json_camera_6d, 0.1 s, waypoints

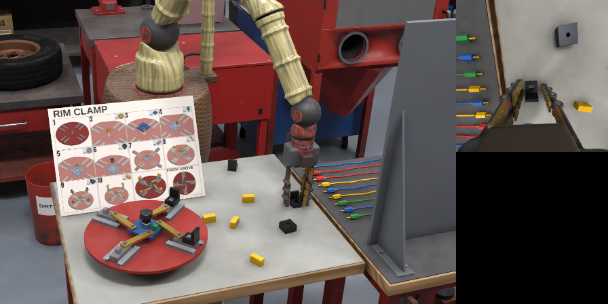R 199 134 1931, -5 88 47, -94 12 -32, 44. Base. Camera 1041, 4 -88 -47
{"arm": {"position": [0.199, 0.134, 1.931], "rotation": [0.335, 0.461, -0.822, -0.941, 0.116, -0.318], "gripper": 0.044}, "base": [0.000, 0.000, 0.000]}

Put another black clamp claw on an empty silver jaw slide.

{"arm": {"position": [0.199, 0.134, 1.931], "rotation": [0.335, 0.461, -0.822, -0.941, 0.117, -0.318], "gripper": 0.018}, "base": [0.000, 0.000, 0.000]}
